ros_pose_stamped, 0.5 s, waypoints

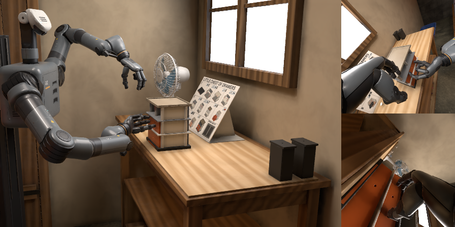R 541 72 866, 95 30 13, -31 94 11, 70, tips 17 4 124, 27 90 125, 6 90 125, -13 40 67. L 460 171 1019, 0 0 -100, -91 42 0, 50, tips 17 -13 123, 27 -80 124, 6 -80 124, -13 -40 67. Base. Camera 585 -1561 1262, 3 98 -21, 100 -3 1
right_pose: {position: {x: 0.5406, y: 0.0717, z: 0.8657}, orientation: {x: -0.062, y: 0.656, z: 0.157, w: 0.735}}
right_gripper: {position: 0.0697}
right_thumb: {thumb_x: 0.0167, thumb_y: 0.0036, thumb_z: 0.1236}
right_index: {index_x: 0.0275, index_y: 0.0899, index_z: 0.1249}
right_middle: {middle_x: 0.0056, middle_y: 0.0897, middle_z: 0.1247}
right_ring: {ring_x: -0.0131, ring_y: 0.0404, ring_z: 0.0668}
left_pose: {position: {x: 0.4601, y: 0.1705, z: 1.0185}, orientation: {x: 0.537, y: -0.844, z: -0.001, w: 0.001}}
left_gripper: {position: 0.0504}
left_thumb: {thumb_x: 0.0171, thumb_y: -0.0132, thumb_z: 0.1234}
left_index: {index_x: 0.0266, index_y: -0.0802, index_z: 0.1241}
left_middle: {middle_x: 0.0056, middle_y: -0.0799, middle_z: 0.1244}
left_ring: {ring_x: -0.0131, ring_y: -0.0404, ring_z: 0.0668}
base: {forward: 0.0000, left: 0.0000, turn_left: 0.000}

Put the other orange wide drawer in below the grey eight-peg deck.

right_pose: {position: {x: 0.5202, y: 0.0606, z: 0.8651}, orientation: {x: -0.056, y: 0.660, z: 0.156, w: 0.732}}
right_gripper: {position: 0.0701}
right_thumb: {thumb_x: 0.0168, thumb_y: 0.0039, thumb_z: 0.1235}
right_index: {index_x: 0.0271, index_y: 0.0900, index_z: 0.1249}
right_middle: {middle_x: 0.0056, middle_y: 0.0899, middle_z: 0.1247}
right_ring: {ring_x: -0.0133, ring_y: 0.0406, ring_z: 0.0661}
left_pose: {position: {x: 0.4604, y: 0.1706, z: 1.0183}, orientation: {x: 0.537, y: -0.844, z: -0.001, w: 0.001}}
left_gripper: {position: 0.0505}
left_thumb: {thumb_x: 0.0180, thumb_y: -0.0138, thumb_z: 0.1232}
left_index: {index_x: 0.0265, index_y: -0.0803, index_z: 0.1241}
left_middle: {middle_x: 0.0056, middle_y: -0.0804, middle_z: 0.1244}
left_ring: {ring_x: -0.0133, ring_y: -0.0404, ring_z: 0.0669}
